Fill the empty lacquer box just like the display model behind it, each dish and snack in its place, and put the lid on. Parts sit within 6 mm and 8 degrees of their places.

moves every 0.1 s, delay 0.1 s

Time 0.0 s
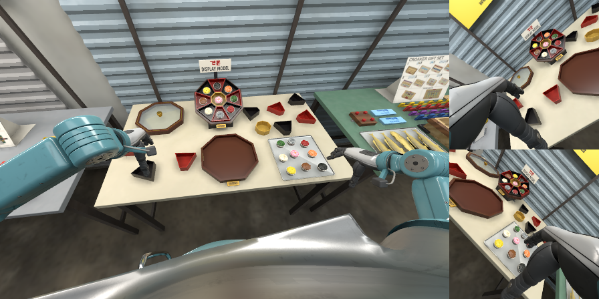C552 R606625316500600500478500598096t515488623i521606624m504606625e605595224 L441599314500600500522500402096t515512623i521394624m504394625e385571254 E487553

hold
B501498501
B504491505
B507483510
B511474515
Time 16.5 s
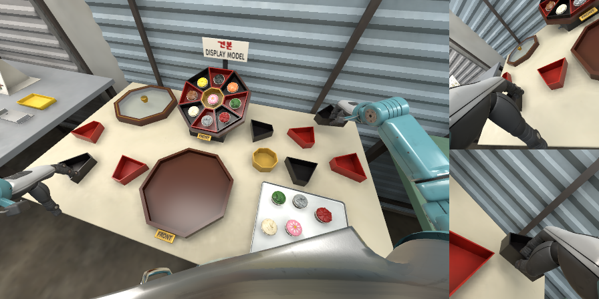C552 R610611364503597522513477597000t515539624i520552626m505553625e617581259 L385609290500600500517500401096t515512623i521394624m504394625e366527205 E487553

R459501464499482501500
R458502465499482501500
R456501467500482501500
R454501469500481501500
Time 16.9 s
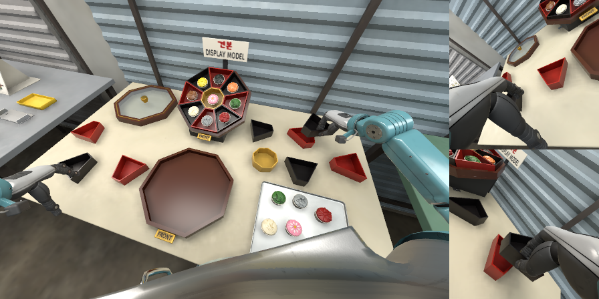C552 R592611349497597522487478597000t515539624i520552626m505553625e620581248 L385608290500600500517500401096t515512623i521394624m504394625e366527205 E487553

R453501472499481500500
R452501474499481500500
R452501476500481501500
R451501478500481501500
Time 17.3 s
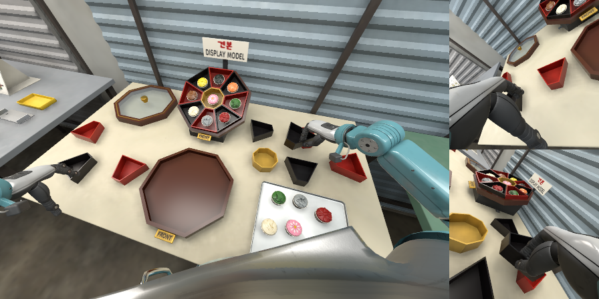C552 R571612337492598520461478589000t515539624i520552626m505553625e621579244 L385608290500600500517500401096t515512623i521394624m504394625e366527205 E487553

R450501481500481501500
R449500484500481501500
R448500485500481501500
R447500487500481500500
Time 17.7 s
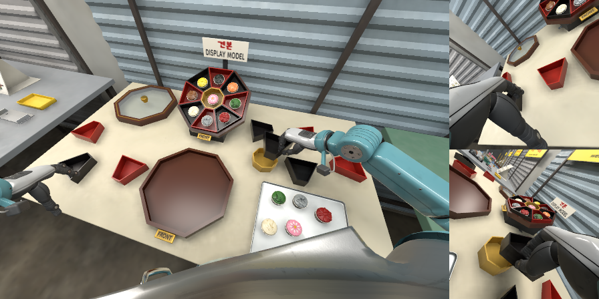C552 R550612328486597517438478575000t515539624i520552626m505553625e620580250 L385608290500600500517500401096t515512623i521394624m504394625e366527205 E487553

R447501489500480501500
R446501492500481501500
R445500495500481501500
R445499497500481501500e459520533
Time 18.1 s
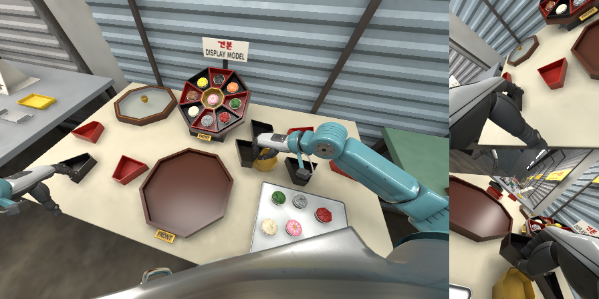C552 R530612323482597513421478557000t515539624i520552626m505553625e612586262 L385608290500600500517500401096t515512623i521394624m504394625e366527205 E487553

R445500498500482500500
R445500499500482500500
R445500502500482501500
R446500505500483501500
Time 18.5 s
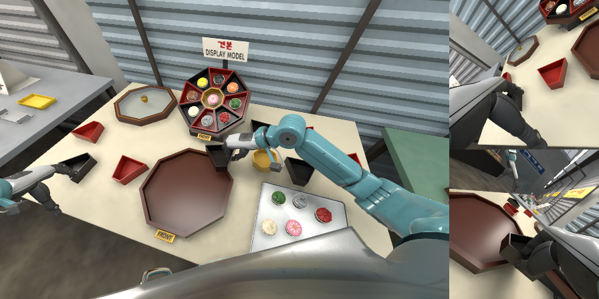C552 R503613322479598507407478530000t515539624i520552626m505553625e593593277 L385609290500600500517500401096t515512623i521394624m504394625e366527205 E487553

R446500506500483501500
R446500507500483501500
R449500507500484500500
R461500506500488500500
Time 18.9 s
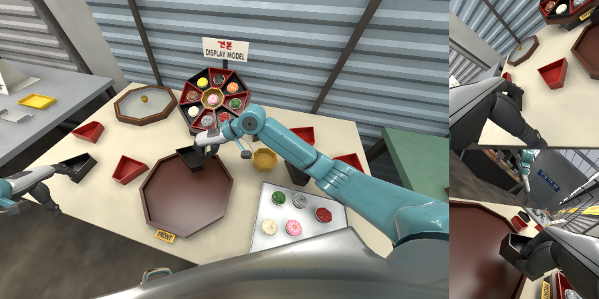C552 R479613324477597501403477505000t515539624i520552626m505553625e572592290 L385609290500600500517500401096t515512623i521394624m504394625e366527205 E487553

R474499504500492501500
R486500502501496501500
R493500501501498500500
R497500501
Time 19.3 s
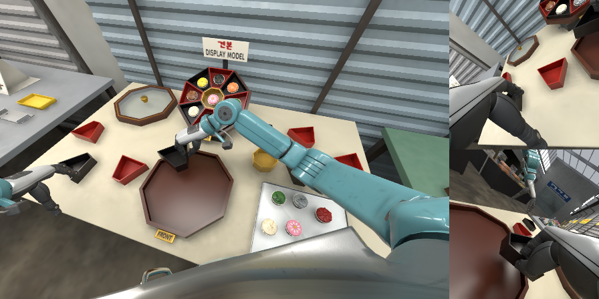C552 R466613326477597498403477491000t515539624i520552626m505553625e558589295 L385609290500600500517500401096t515512623i521394624m504394625e366527205 E487553

hold
hold
R500500500
hold
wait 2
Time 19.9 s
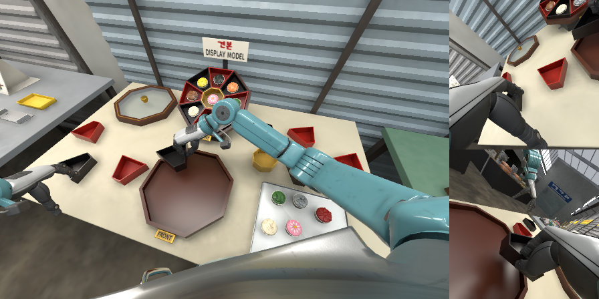C552 R465613326478597498403478491000t515539624i520552626m505553625e558588295 L385609290500600500517500401096t515512623i521394624m504394625e366527205 E487553

R499505500499500501500
R498510499
R499512499499499500500
R500512500
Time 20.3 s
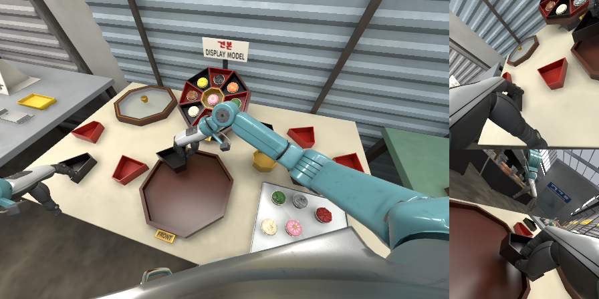C552 R465616326477597497403477491000t515539624i520552626m505553625e557589294 L385609290500600500517500401096t515512623i521394624m504394625e366527205 E487553

R500512500
R500512500t502513496i500490496
R500511501
R499511502
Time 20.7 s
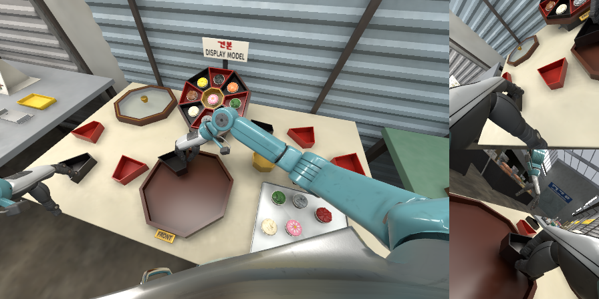C552 R465621326477597496403477490000t515539624i521551626m505553625e557590293 L385609290500600500517500401096t515512623i521394624m504394625e366527205 E487553

R498511503
R497510504t501510497i499494498m500497499
R498506503t500503499i500498499m500499499
Rt500499500i500501500m500501500
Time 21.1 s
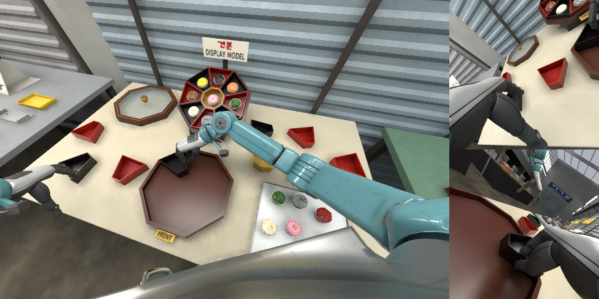C552 R464625327477597496403477490000t515539625i522552626m505553626e555591293 L385609290500600500517500401096t515512623i521394624m504394625e366527205 E487553

Rt500499500m500501500
Rt500498500i500501500m500502500
Rt500498500i500502500m500502500
Rt500494500i500507500m500506500
Ri500510500m500507500
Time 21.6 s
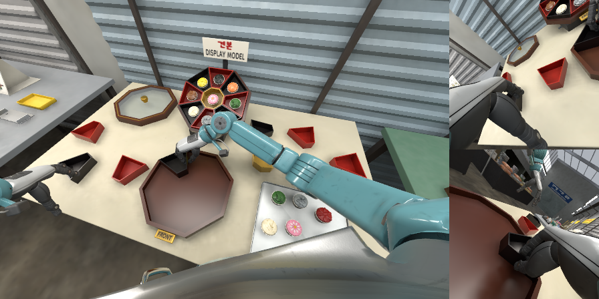C552 R464626328477597496403477490004t515536625i522554626m505555626e555591293 L385609290500600500517500401096t515512623i521394624m504394625e366527205 E487553

Rt500497500i499507500
hold
hold
hold
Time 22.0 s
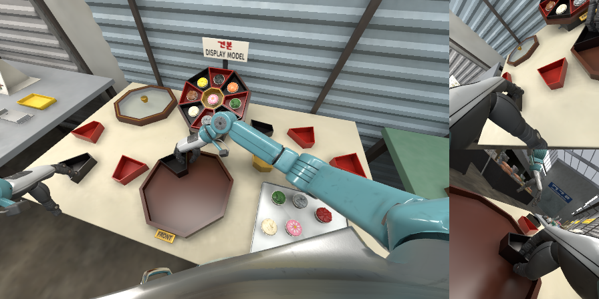C552 R464626328477597496403477490016t515531625i521562626m505562626e555591293 L385609290500600500517500401096t515512623i521394624m504394625e366527205 E487553

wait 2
R500489500m499500500
R501477500
R504468500
R510467500500501500500t500499500i500501500m500502500
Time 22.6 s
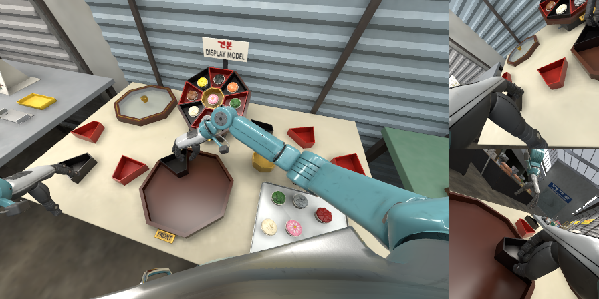C552 R464621328477597496403477490016t515531625i521562626m504562626e555590294 L385609290500600500517500401096t515512623i521394624m504394625e366527205 E487553

R527478499500502499500t500493500i500507500m500507500
R545492499500502498500t500488500i500512500m500512500
R554500499500502497500t500484500i500516500m500514500
R556502499500503497500t500482500i500517500m500516500
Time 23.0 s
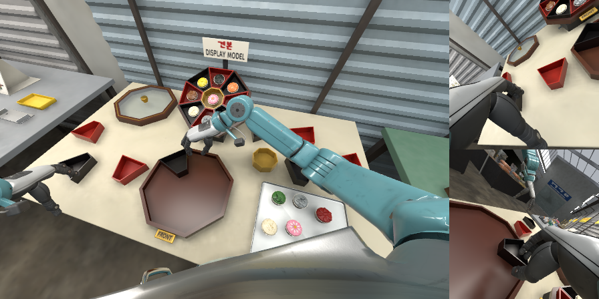C552 R478611327479598498402479493034t515523625i521571626m504571626e566589295 L385609290500600500517500401096t515512623i521394624m504394625e366527205 E487553

R556503498499503498500t500482499i500517499m500517499
R556504498499503498500t500482499i500517499m500519499
R555503499500502497500t500482499i500514500m500518500
R555503499500502497500t500485499i500514499m500516500
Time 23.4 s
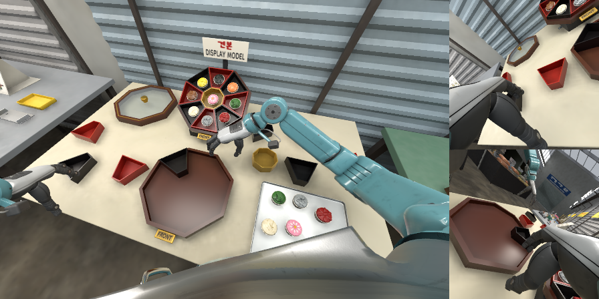C552 R503613326482598499402482498078t515500624i521594625m504594625e586588288 L385609290500600500517500401096t515512623i521394624m504394625e366527205 E487553

R555503499500503497500t500490499i500509499
R555503499500503497500
R555502499499502497500
R555502499499502497500
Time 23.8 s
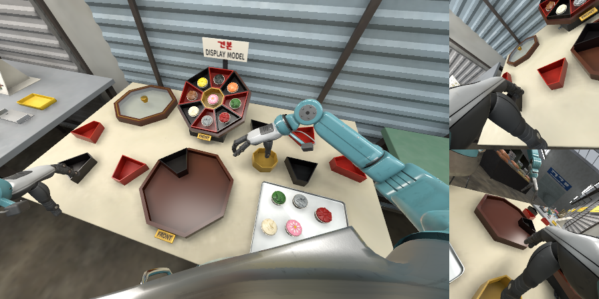C552 R524613326485599500401485501096t515488623i521605625m504606625e604583279 L385609290500600500517500401096t515512623i521394624m504394625e366527205 E487553

R555503499500503497500
R555503499500503497500
R556503499500503497500
R555502499499503497500
